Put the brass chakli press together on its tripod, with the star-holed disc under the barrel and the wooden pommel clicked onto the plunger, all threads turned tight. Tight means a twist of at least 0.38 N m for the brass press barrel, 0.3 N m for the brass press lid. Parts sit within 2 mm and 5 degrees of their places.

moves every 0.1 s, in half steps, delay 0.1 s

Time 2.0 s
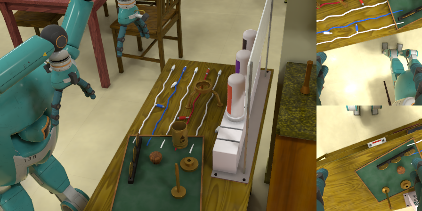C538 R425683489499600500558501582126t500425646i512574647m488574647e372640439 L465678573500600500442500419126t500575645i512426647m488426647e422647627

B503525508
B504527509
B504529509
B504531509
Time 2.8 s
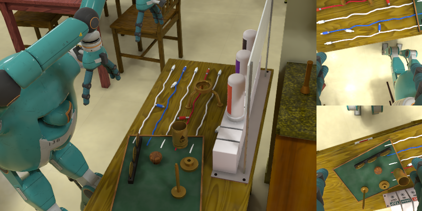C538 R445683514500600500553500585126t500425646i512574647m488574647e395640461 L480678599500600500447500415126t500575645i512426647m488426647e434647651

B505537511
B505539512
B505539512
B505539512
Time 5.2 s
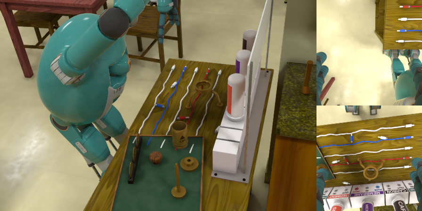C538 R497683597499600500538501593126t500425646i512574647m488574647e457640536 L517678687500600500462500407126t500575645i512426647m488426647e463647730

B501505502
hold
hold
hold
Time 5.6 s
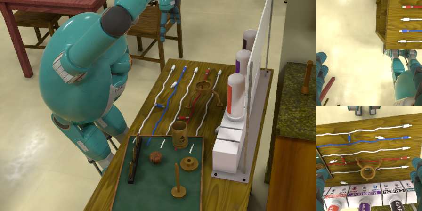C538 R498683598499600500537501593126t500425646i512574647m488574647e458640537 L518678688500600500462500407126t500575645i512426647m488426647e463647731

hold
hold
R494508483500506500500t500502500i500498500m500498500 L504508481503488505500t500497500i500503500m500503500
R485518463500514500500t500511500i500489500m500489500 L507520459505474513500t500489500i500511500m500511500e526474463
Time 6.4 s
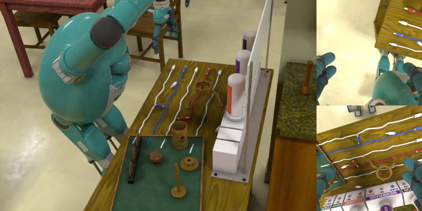C538 R491692581500600501558499582101t500439645i512558647m488558647e449643519 L520688671479598503499503400105t500562646i512440647m488440647e476641718

R463546406500536500500t500506500i500488500m500488500 L514558422499444531500t500501500i500503500m500503500e570514456
R465546408500536500500t500506500i500488500m500488500 L514558422495444530500t500501498i500502499m500502499e566524468
R465546408502536500500t500508500i500488500m500488500 L514560422493444529500t500502498i500498499m500498499e561536479
R463546406500538498500t500508500i500488500m500488500 L514558422491444529500t500486501i500510501m500510501e555542491
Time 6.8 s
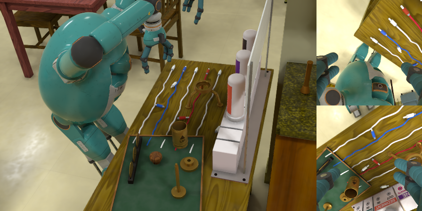C538 R482703558502600502580498560076t500449646i512542647m488542647e434650503 L523702651457589486543506410099t500559646i512443647m488443647e491645710

R463546406500538500500t500509500i500488500m500488500 L512558423486444528500t500499500i500499500m500499500e550550502
R463544406500536500500t500509500i500488500m500488500 L512558423484442527500t500502499e537544508
R465546406500536500500t500509500i500488500m500488500 L513558425481442525500i500495499m500495499e525536508
R465546406500536498500t500510500i500488500m500488500 L513556425478442522500
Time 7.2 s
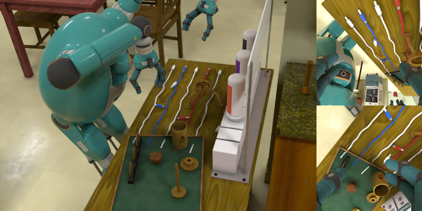C538 R475712540503600502592497539054t500458646i512529647m488529647e416659492 L525712636451578460571509431098t500558646i512443647m488443647e499654710

R463548406500536498500t500512500i500488500m500488500 L510558423476442520500
R463546408500536498500t500512500i500493500m500493500 L508558424476444518500
R463544406500536498500t500512500i500495500m500495500 L508560424473442515500
R463546408500536500500t500512500i500496500m500496500 L508558424472442511500
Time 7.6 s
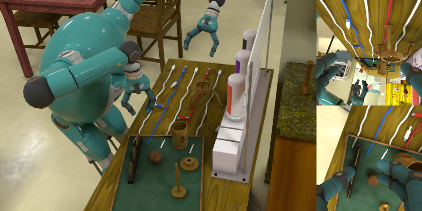C538 R467722520505600501599495512029t500472646i512518647m488518647e397670487 L528725618465561429593512465099t500559645i512442647m488442647e503660712

R466548411498534500500t500504500i500499500m500499500 L506558424471444509500
R470550417498532499500t500508497i500492497m500492497 L506556424474448504500
R480548443500522498500t500504500i500499500m500499500 L504548439482462502500
R491542471500512500500t500506498i500496499m500496499 L500536457490480500500
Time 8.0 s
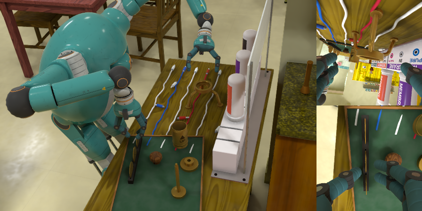C538 R461733503505600500599495490014t500482644i512513645m488513645e384676488 L529736602490546412599515497099t500559645i512442647m488442647e508671712

R497524488t500512495i500491497m500491497 L500522475496492499500
Rt500501500i500500501m500500501
Rt500504499i500497499m500497499
R500500502t500495503i500507502m500507502
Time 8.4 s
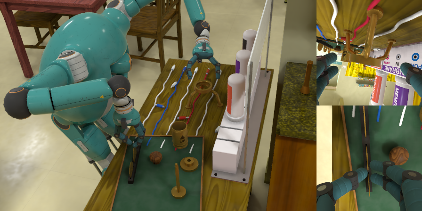C538 R460736501505600500599495488006t500487643i512510645m488510645e384676488 L529738599494544410599515500099t500559645i512442647m488442647e510674711

R500502502 L498500499
R499514502t500496502 L494500485
R497526503t500498501 L491502471
R498534500 L486502460
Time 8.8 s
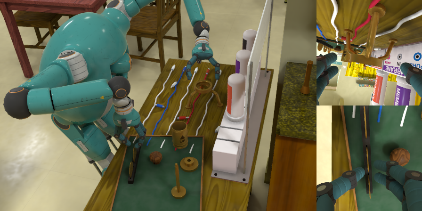C538 R460739502505600500599495488014t500484645i512515646m488515646e384676488 L528738595494544410599515500099t500559645i512442647m488442647e511675709

R500534500498500499500 L487502454500502498500
R500528502 L489500455
R500520502 L493500461
R500510500 L496500468
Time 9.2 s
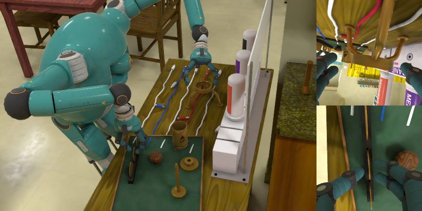C538 R460745502505600499599495488015t500483645i512516646m488516646e384677488 L526739586493544410599514499099t500559645i512442647m488442647e514676702

L498500474
hold
R500500500
L500500500
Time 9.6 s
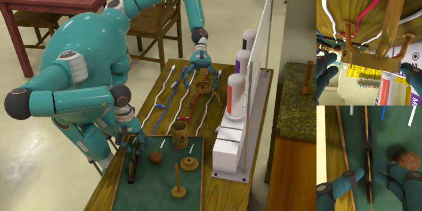C538 R460745502505600499599494488015t500483645i512516646m488516646e384677488 L525739583493544410599514499099t500559645i512442647m488442647e515677700

hold
L500500500t500488500i500508500m500507500
Lt500487500i500524501
Li500524500
Lt500489499i500521500
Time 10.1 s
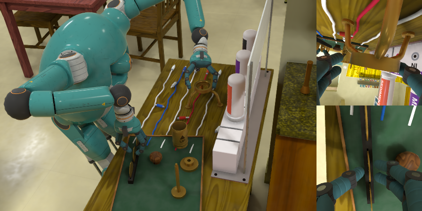C538 R460745502505600499599494488015t500483645i512516646m488516646e384677488 L526739583493544410599514499077t500549645i512461648m488448647e515677700

Lt500486498i500518499
Lt500483497i500519498
Lt500480496i500520497
Lt500478496
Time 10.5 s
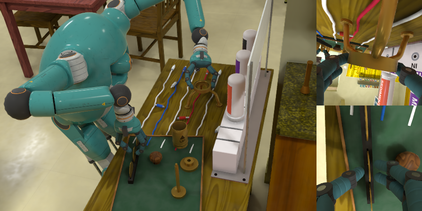C538 R460745502505600499599494488015t500483645i512516646m488516646e384677488 L526739583493544410599514499072t500545644i512463648m488449647e515677699

Lt500479498
Lt500480499
Lt500482501
hold
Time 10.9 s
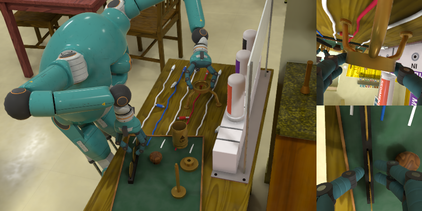C538 R460745502505600499599494488015t500483645i512516646m488516646e384677488 L526739583493544410599514499071t500543645i512461649m488449647e515677699

hold
Rt500503500i500496500m500496500
Rt500504500
Rt500504500i500495500m500495500
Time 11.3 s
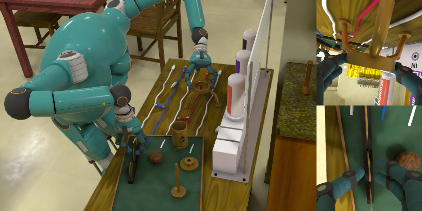C538 R460745502505600499599494488010t500486645i512513646m488513646e384677488 L526739583493544410599514499071t500543647i512461649m488449647e515677700

Rt500504500i500495500m500495500
Rt500504500i500495500m500495500
Rt500504500i500495500m500495500
Rt500504500i500495500m500495500
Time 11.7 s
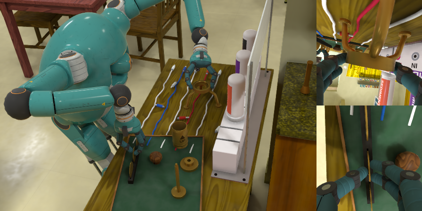C538 R460745502505600499599494488001t500490645i512508647m488508647e384677488 L526739583493544410599514499071t500543647i512461649m488449647e515677700

Rt500501500i500499500m500499500
Rt500512494i500491495m500491495
Rt500523486i500482490m500482490
R500498500t500530479i500477486m500477486
R500484500t500529481
R503468503500502502500i500477487m500477487
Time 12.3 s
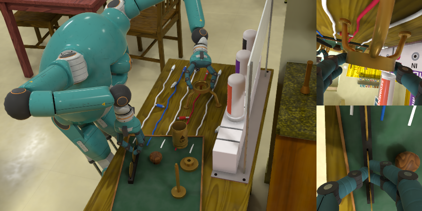C538 R460745502505600499599495488000t500493644i512506646m488506646e384676488 L526739583493544410599514499071t500543647i512461649m488449647e515677700

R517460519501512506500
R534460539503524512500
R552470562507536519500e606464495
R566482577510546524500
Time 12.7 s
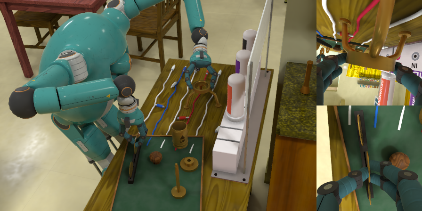C538 R465737508499600500597501476000t500493644i512506646m488506646e397672487 L525739583493544410599514499071t500543647i512461649m488449647e515677699

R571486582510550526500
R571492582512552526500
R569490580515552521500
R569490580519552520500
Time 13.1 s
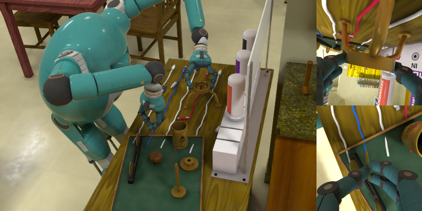C538 R480734526482598512579522443000t500501640i512500643m488500643e424666491 L526739583493544410599514499071t500543647i512460649m488449647e515677699

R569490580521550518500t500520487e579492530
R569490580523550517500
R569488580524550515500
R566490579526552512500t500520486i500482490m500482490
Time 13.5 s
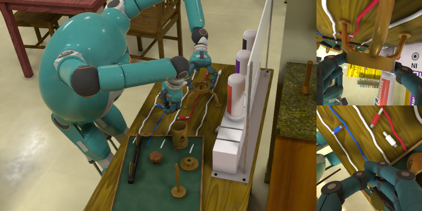C538 R497731546478590538545544422000t500501641i512500643m488500643e441666497 L526739583493544410599514499071t500543647i512460649m488449647e515677699

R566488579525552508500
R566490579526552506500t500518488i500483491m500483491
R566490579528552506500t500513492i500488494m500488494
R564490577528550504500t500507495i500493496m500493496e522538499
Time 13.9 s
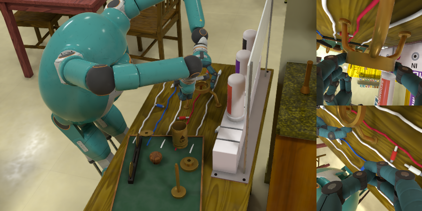C538 R510729561489581558514559420000t500501641i512500644m488500644e448669500 L526739583493544410599514499071t500543647i512460649m488449647e515677699

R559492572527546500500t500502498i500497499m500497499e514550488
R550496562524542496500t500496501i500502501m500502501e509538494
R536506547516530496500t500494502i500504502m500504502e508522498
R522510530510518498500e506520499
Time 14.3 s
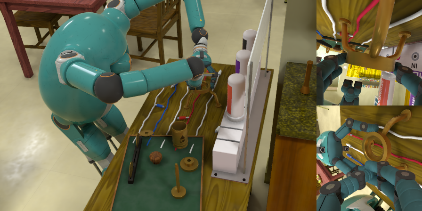C538 R522727577510569571490572431000t500498642i512502645m488502645e451677499 L526739583493544410599514499071t500543647i512461649m488449647e515677700

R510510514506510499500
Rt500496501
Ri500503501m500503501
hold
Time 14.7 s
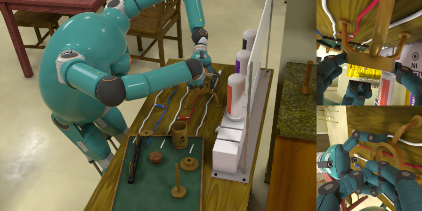C538 R524729580515567573486574435000t500496642i512503646m488503646e452679499 L526739583493544410599514499071t500543647i512461649m488449647e515677699

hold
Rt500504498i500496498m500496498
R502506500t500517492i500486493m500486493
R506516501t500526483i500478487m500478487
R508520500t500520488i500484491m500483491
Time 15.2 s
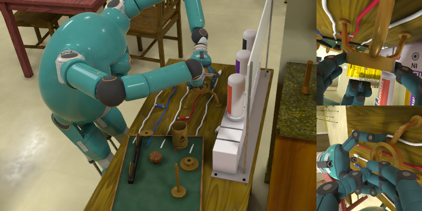C538 R525730579515567573486574435000t500498641i512502645m488502645e452680499 L525739583493544410599514499071t500543647i512461649m488449647e515677699

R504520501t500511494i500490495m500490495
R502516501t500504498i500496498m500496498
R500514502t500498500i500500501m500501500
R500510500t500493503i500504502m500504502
